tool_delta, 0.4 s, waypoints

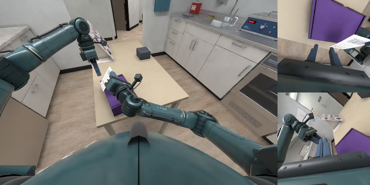R -125 284 367, -48 1 88, 63 70 33, 0. L -226 319 431, 13 97 -22, 48 -26 -84, 36. Base. Head 0 49. Camera 1297, 0 75 66, 100 0 0

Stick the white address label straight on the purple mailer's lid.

R477536499499501500501 L501501501 B500500500 E501500
